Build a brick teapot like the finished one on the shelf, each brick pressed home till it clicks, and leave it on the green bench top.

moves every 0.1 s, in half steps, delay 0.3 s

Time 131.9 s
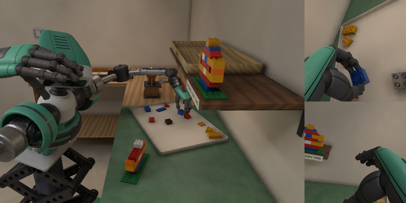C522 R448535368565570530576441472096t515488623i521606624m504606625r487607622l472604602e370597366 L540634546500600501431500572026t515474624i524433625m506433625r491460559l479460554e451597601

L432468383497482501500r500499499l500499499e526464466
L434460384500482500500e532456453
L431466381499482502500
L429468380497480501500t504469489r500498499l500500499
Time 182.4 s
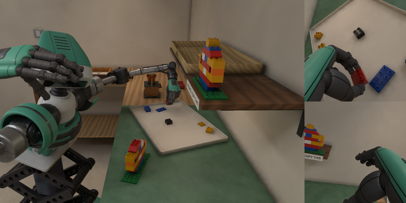C522 R448536368565570530576441472096t515488623i521606624m504606625r487607622l472604602e370597366 L523636582483599497475499597026t515474624i523433625m506434625r490460561l479460555e450602603

L454492360497466501500
L455492363498466499500r500499498l500499499e488494508
L457478368496468498500e503486497
L458462369496468498500
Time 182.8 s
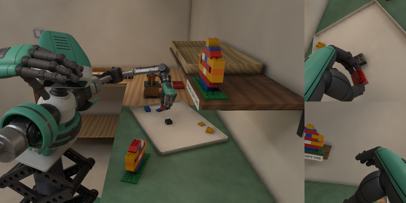C522 R448536368565570530576441472096t515488623i521606624m504606625r487607622l472604602e370597366 L515633554484599493454499589026t515474624i524433625m506434625r490459558l479460553e439603610

L457462368498468499500i498514496r499499499l500499499
L456466366498468499500
L456470366497468501500
L456470366497468501500e565456439
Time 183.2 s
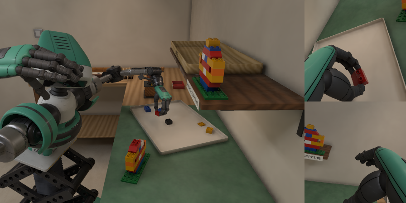C522 R448536368565570530576441472096t515488623i521606624m504606625r487607622l472604602e370597366 L508629531487599489437500578026t515474624i524433625m506434625r490458557l478459552e440601609

L456470366498466499500e568446423
L456470366498466499500e568438403
L456474366498466499500e564436388
L457472366498468499500e555436374
